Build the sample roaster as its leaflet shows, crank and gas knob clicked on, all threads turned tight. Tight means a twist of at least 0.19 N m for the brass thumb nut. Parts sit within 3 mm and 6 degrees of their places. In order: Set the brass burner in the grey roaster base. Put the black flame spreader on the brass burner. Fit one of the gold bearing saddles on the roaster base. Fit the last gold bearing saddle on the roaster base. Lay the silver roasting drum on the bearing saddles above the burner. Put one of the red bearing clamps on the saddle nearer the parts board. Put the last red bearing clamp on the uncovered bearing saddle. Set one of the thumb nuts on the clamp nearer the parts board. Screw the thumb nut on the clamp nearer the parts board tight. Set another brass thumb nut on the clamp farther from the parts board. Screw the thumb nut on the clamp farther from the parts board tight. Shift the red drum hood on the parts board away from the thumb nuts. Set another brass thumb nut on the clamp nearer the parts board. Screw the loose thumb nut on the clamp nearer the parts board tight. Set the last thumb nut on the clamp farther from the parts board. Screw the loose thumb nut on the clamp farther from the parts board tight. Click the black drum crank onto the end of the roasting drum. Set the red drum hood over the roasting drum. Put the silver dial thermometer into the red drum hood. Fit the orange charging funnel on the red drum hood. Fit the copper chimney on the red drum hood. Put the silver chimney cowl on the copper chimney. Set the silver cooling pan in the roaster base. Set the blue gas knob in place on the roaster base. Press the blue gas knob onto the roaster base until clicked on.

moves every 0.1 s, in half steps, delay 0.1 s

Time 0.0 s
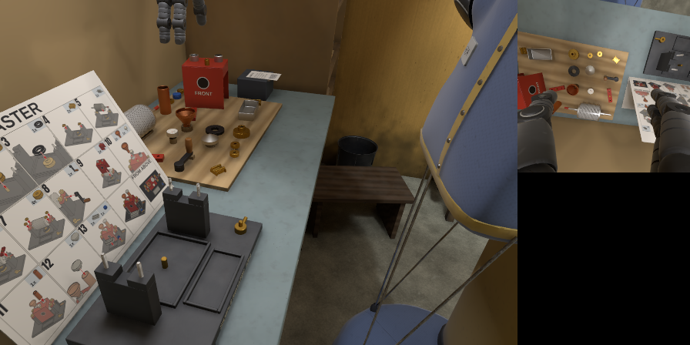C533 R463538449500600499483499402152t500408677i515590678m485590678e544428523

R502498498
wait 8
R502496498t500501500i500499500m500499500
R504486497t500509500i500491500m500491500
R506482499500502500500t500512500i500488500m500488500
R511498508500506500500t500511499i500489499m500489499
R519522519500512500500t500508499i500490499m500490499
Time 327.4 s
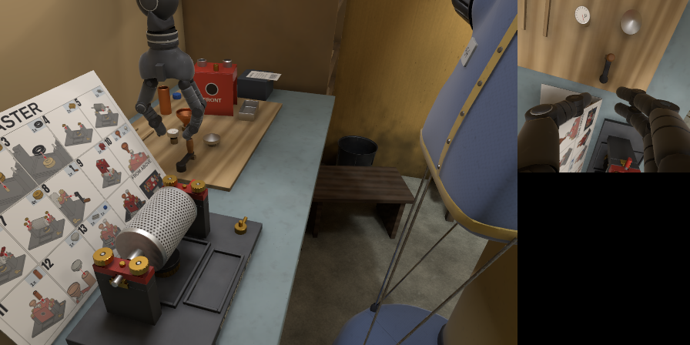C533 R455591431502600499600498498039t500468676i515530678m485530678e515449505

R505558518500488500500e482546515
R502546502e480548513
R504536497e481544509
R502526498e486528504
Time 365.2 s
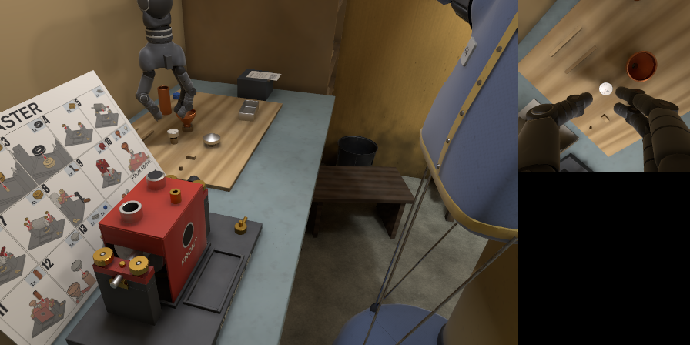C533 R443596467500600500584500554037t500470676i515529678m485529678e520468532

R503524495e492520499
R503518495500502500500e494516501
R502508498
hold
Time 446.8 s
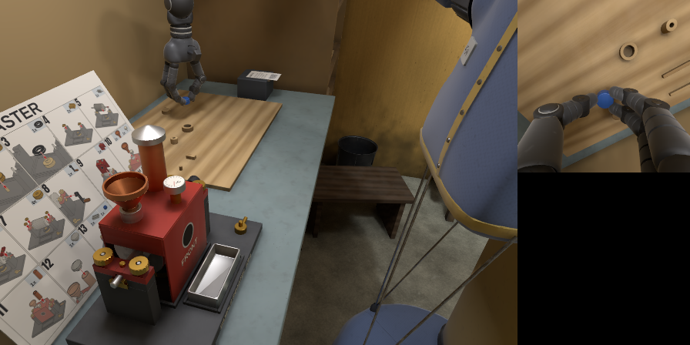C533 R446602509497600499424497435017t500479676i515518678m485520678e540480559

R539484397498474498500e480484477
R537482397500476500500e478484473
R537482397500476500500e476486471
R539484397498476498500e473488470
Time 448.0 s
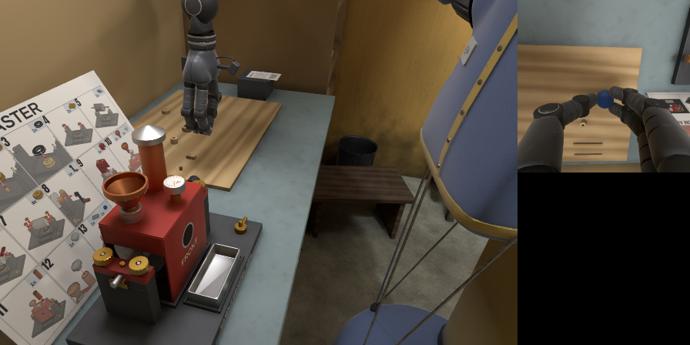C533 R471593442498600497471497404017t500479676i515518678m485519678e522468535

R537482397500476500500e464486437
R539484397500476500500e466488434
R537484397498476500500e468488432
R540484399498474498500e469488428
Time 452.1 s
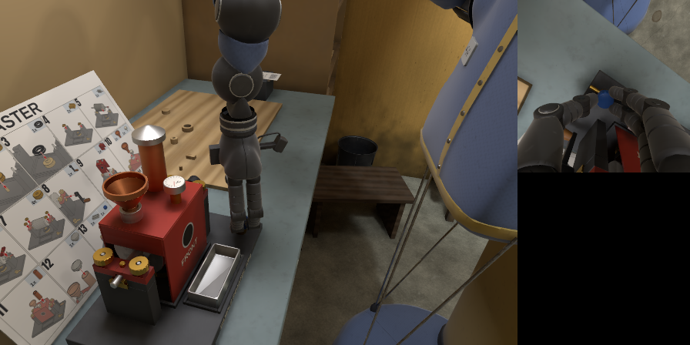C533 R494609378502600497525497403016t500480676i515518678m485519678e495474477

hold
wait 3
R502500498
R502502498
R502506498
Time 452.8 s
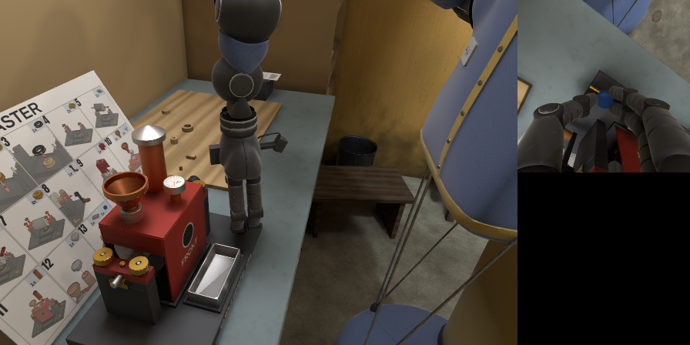C533 R494609378502600497525497403016t500480676i515518678m485519678e495474477

R502508498
R502510498
R502512498
R502514498
R502518498
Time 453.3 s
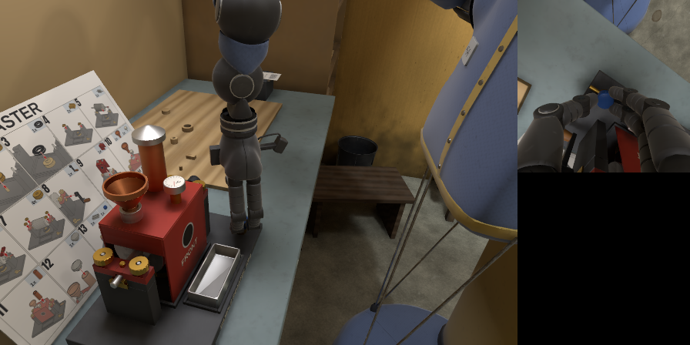C533 R494609378501600497525497403016t500480675i515517677m485519677e495474477

R502520498m500472487
R502522498
R500498498500500500500
hold
hold
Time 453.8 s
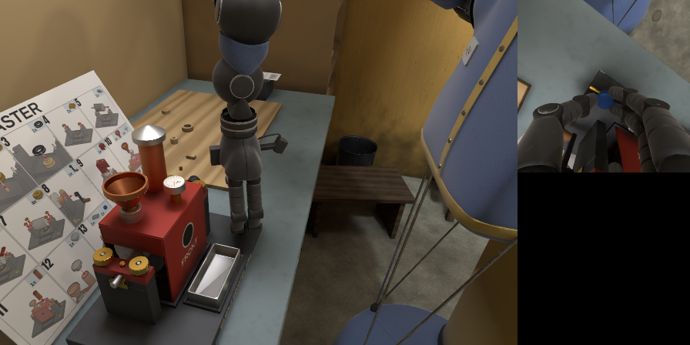C533 R494609378501600497525497403016t500480675i515518678m485519677e495475477

R501500496
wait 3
R501504496
R501506496
R501508496
R501512496
R501514496
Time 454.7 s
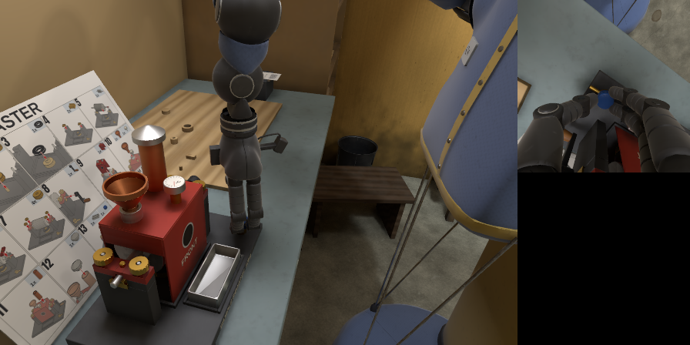C533 R494610378501600497525497403016t500480675i515517677m485519677e495475477

R501516496
R501520496
R501522496
R501524496
R500528498
R500530498
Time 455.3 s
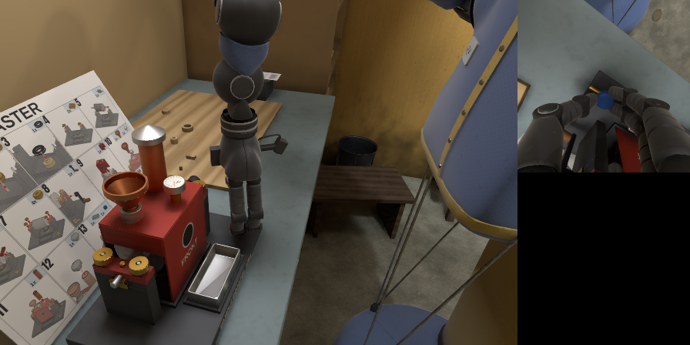C533 R494610378501600497525497403016t500479675i515517677m485519677e495476477

R501520496
R503510495
R503514495
R503516495
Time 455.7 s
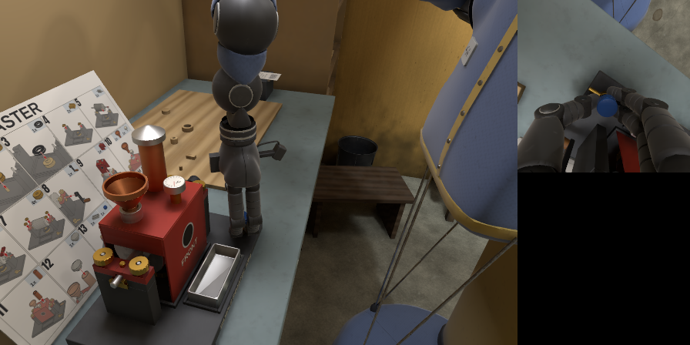C533 R494613378501600497525497403008t500483674i515514676m485513675e494478477

R503520495
hold
hold
R503522495
R503526495
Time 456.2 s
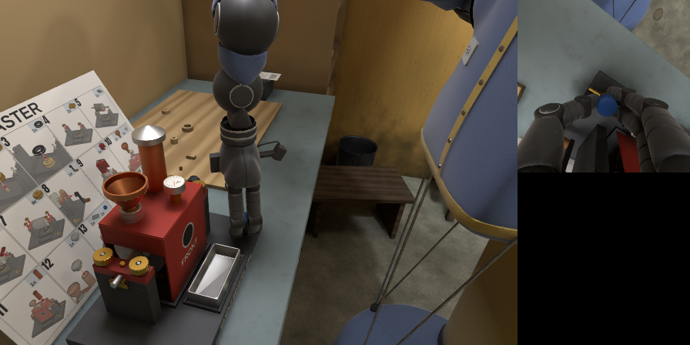C533 R494613378501600497525497403008t500483673i515514676m485513675e494478477

R503530495
R503532495
hold
R504534497
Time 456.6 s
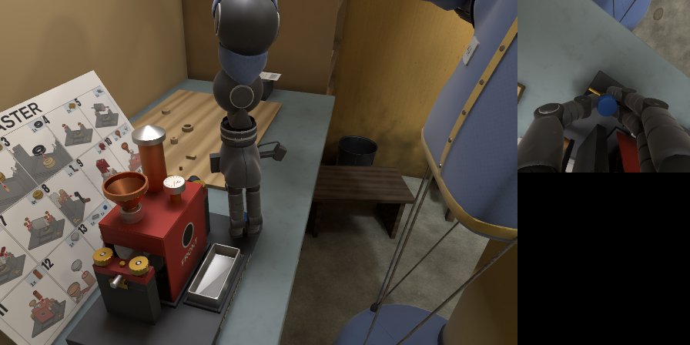C533 R494613378501600497525497403008t500483673i515514676m485513675e494478476

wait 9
R503530495
R503528495
R504524497
R504522497
R504520497
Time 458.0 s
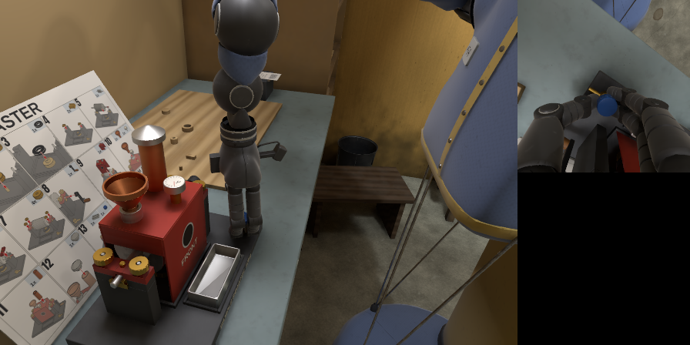C533 R494613378501600497525497403008t500483673i515514676m485513675e494478477

R503516495
R503514495
R503510495
R502498498
hold
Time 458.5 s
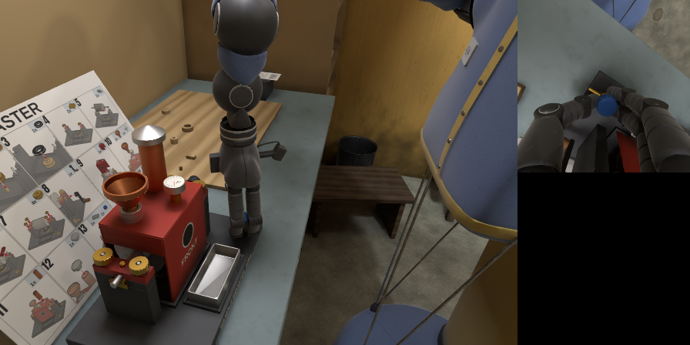C533 R494613378501600497525497403008t500483673i515514676m485513675e494478477

Rt500528486m500478491
hold
hold
R504506497
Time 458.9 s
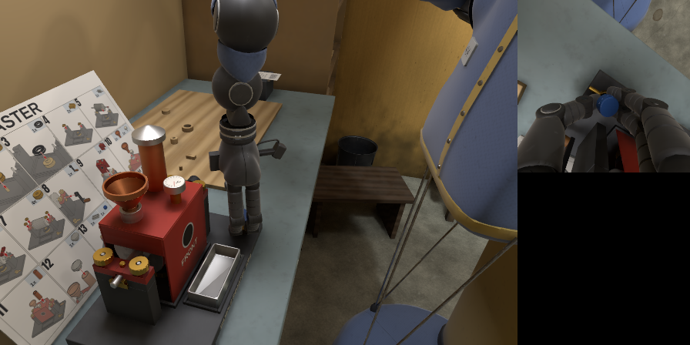C533 R494612378501600497526497404004t500486673i515514676m485511675e494478477

Rt500527485i500475487m500480490
R504510497
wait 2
R502498498500500500500
hold
Ri500476488
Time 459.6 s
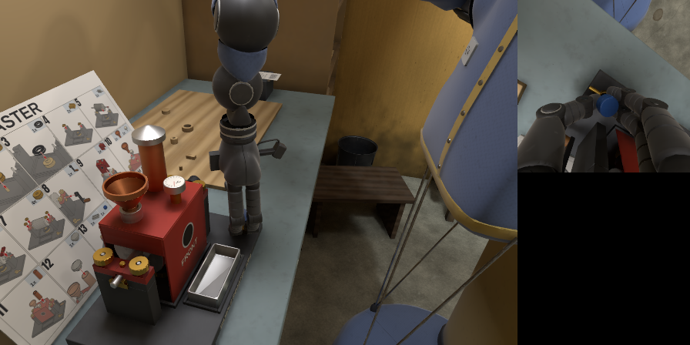C533 R494612378501600496527496404000t500489672i515514677m485509675e494477477

hold
R502498498500500500500
hold
hold
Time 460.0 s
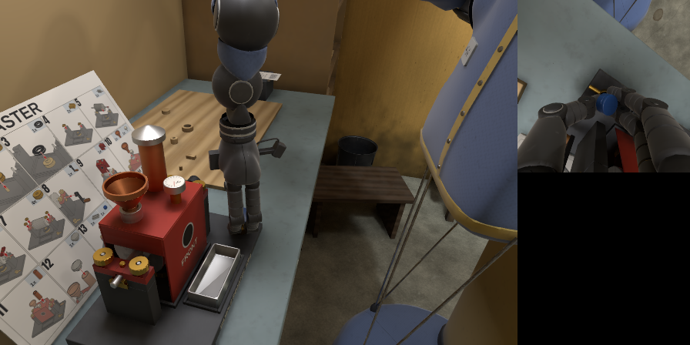C533 R494612378501600496527496404000t500490671i515514677m485508675e494477477

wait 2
Rt500520489i500478489m500486492
Rt500506497i500491495m500498497
Rt500487504i500507500m500514502
Rt500479505i500514501m500520503
Rt500478505i500516502m500520504
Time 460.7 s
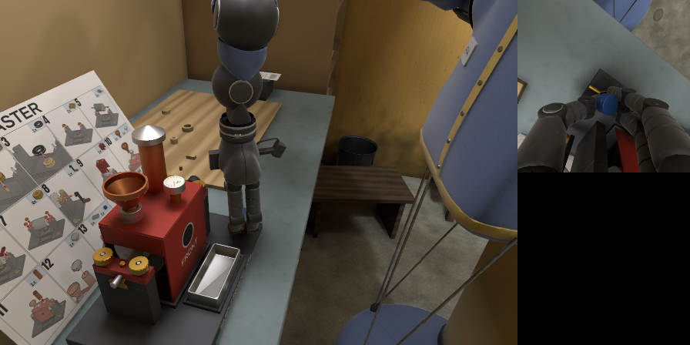C533 R494612378501600497527496404002t500488672i515515676m485511674e494477477

Rt500488502i500510501m500510502
Rt500497501
hold
R502498500t500501500
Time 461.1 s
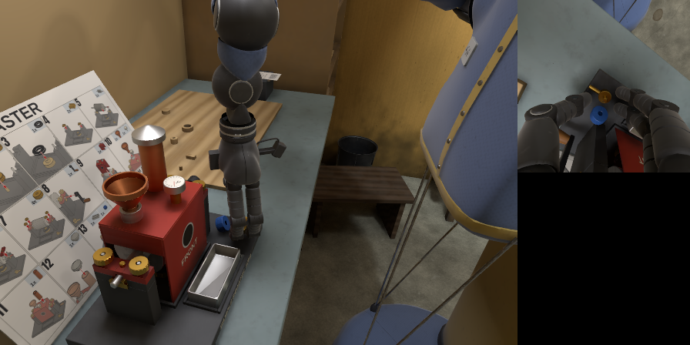C533 R494612378501600496527496404038t500468676i515529678m485529678e494477478

R504494499502502500500
R506482497502502498500i500499500
R509464495
R515446494
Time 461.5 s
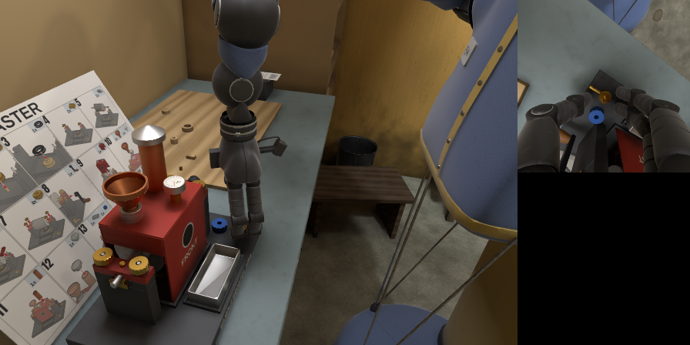C533 R494610378501600497526497403037t500469676i515530678m485529678e494476477

R529436490
R538432486e518452497
R540432486
R536438487
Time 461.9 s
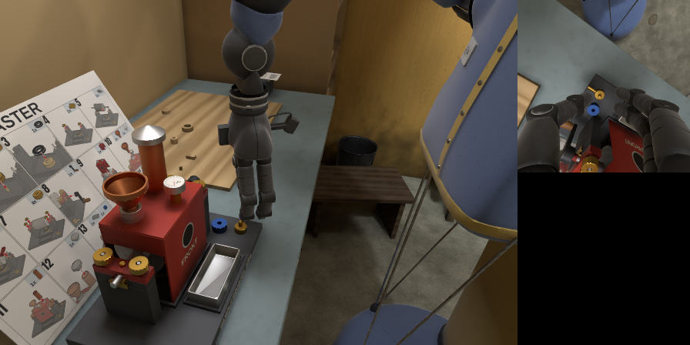C533 R499597376501600497526497403037t500469676i515529678m485529678e498468478

R529450490
R521466493
R511484494
hold
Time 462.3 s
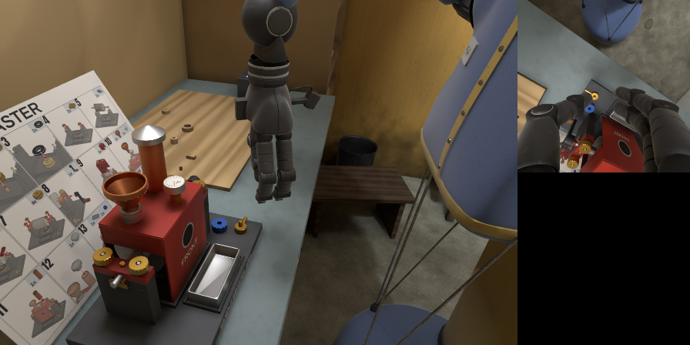C533 R506586375501600497526497403037t500469676i515529678m485529678e501461478

hold
hold
R494486501i500501500
R484480502t500504499i500498500m500497500
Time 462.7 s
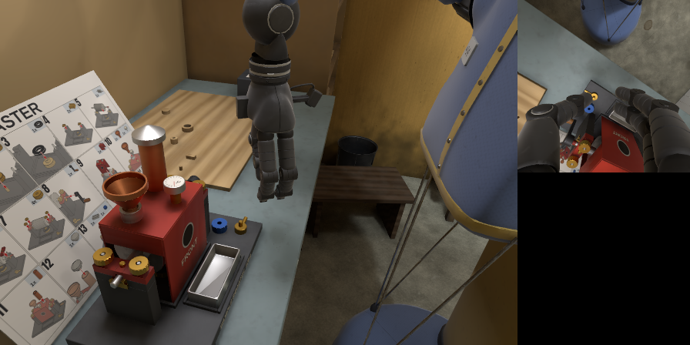C533 R506586374502600497526497403037t500469676i515529678m485529678e501460478

R462500506498496502500t500501500i500501500m500500501
R443530510496492503500t500505499i500496499m500496499e493524519
R435550512496492501500t500499501i500500501m500501500e488536518
R439554511496492503500i500500501m500501500
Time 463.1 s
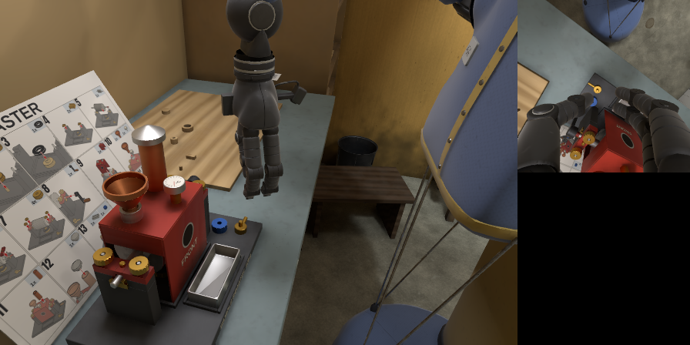C533 R498587376501600496529496404033t500472676i515528677m485527678e501461481

R451552509496492503500
R462544506t500499500
R476538504498496502500
R484532500
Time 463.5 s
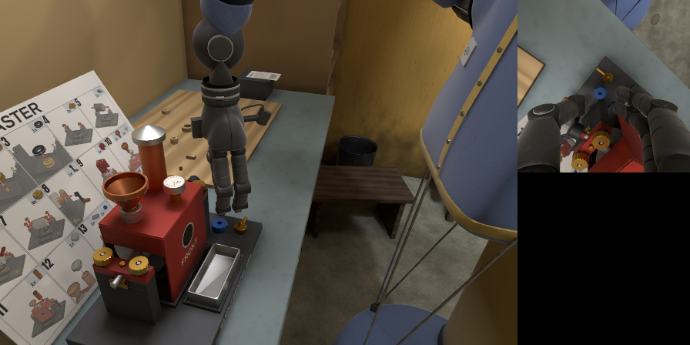C533 R486598378501600493534493406035t500471677i515528678m485528678e498470483

R494526499
R500520498e494514499
R502510500e498504498
R502502498
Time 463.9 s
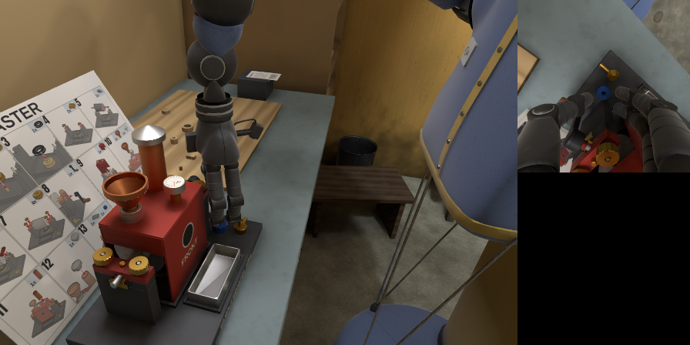C533 R484605379501600493535493406035t500470677i515528678m485528678e496474483

hold
hold
R502508498500504500500
R502516498498508502500
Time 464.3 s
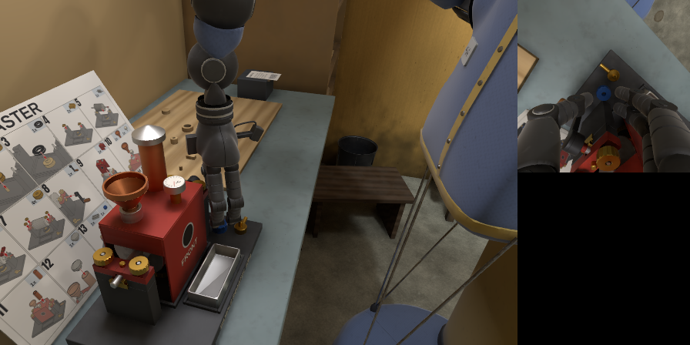C533 R484605379500600493534493406035t500470677i515528678m485528678e496474482

R502520498
R502518498500504500500
R501516496500502500500
R501512496
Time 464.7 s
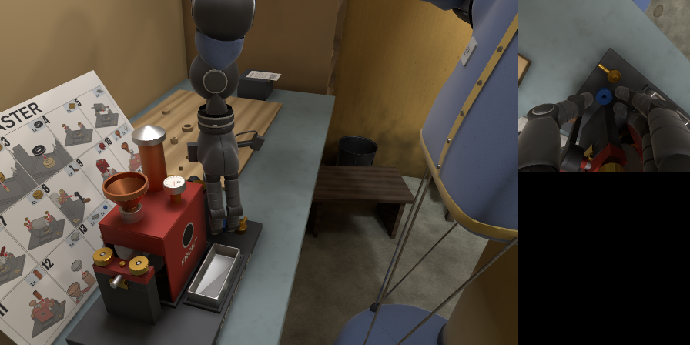C533 R484610379500600492530493405035t500470677i515528678m485528678e495478483

R502508498
R502506500
hold
hold
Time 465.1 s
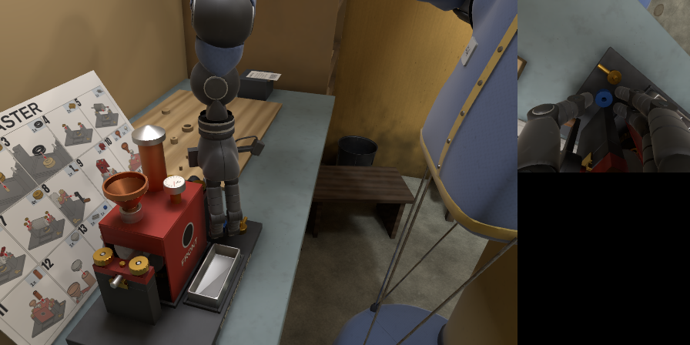C533 R484612379499600492531493405035t500471677i515528678m485528678e494479482

hold
Rt500504500i500495500m500496500
Rt500505500i500494500m500495500
Rt500505500i500494500m500495500
Rt500505500i500494500m500495500
Rt500505500i500494500m500495500
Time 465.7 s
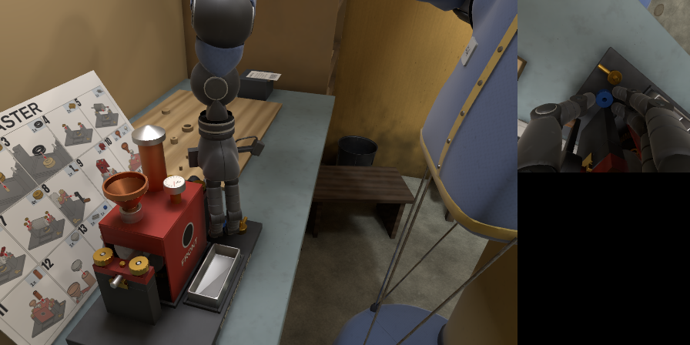C533 R484612379499600492531493405026t500475677i515523678m485524678e494480482

Rt500501500i500499500m500495500
Rt500501500i500498499m500499500
Rt500507497i500493497m500496498
Rt500513495i500489496m500492497
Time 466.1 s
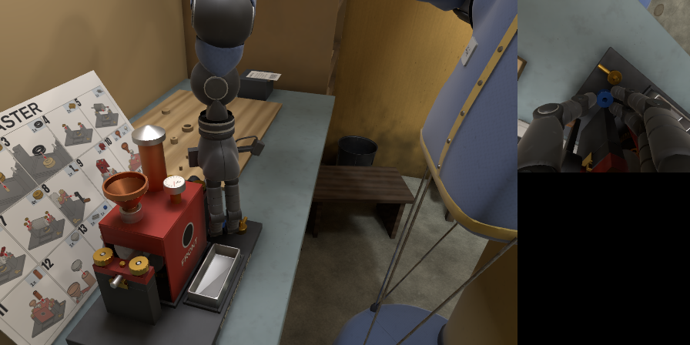C533 R484612379499600492531493405022t500476677i515521679m485521678e494480482

Rt500515494i500488496m500491496
Rm500491497
R502496498
R502494498
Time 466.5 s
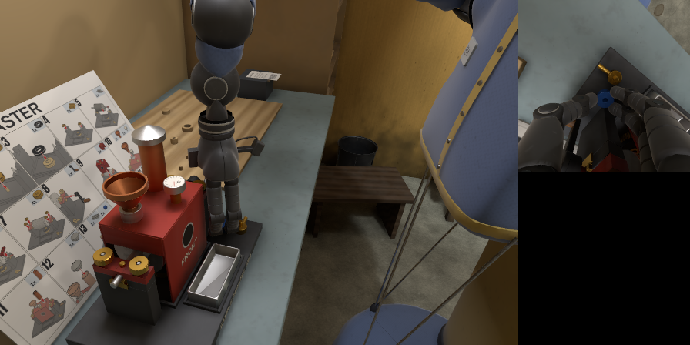C533 R484612379499600492531493405019t500478676i515520678m485519678e494480482

R502490498
R502486498
R502480498
R502478498
